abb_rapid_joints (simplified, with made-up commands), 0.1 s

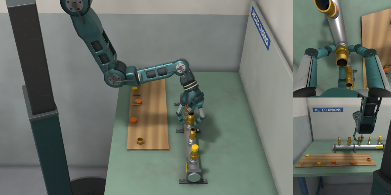R joints 23 15 91 -26 -76 -139, 459 -213 932, -1 0 -100, -42 91 1, 39, tips 0 -29 152, 24 14 153, -24 14 153. Torso joints 811. Base. Camera -158 -1288 1960, 29 75 -60, 93 -36 0
MoveAbsJ [23.1,15.0,90.9,-26.2,-76.2,-138.8], v10, fine, tool0;
g_MoveTo 39.5;
Set_thumb [0.0,-28.6,152.1];
Set_index [23.8,13.7,152.8];
Set_middle [-24.3,14.0,152.6];
Set_torso [811.1];
Set_base [0.0,0.0,0.0];

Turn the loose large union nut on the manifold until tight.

MoveAbsJ [26.5,12.6,94.2,-12.4,-68.9,-161.6], v600, fine, tool0;
g_MoveTo 23.6;
Set_thumb [0.0,-22.6,150.1];
Set_index [15.8,8.7,149.7];
Set_middle [-16.3,9.0,149.6];
Set_base [0.2,0.0,0.0];
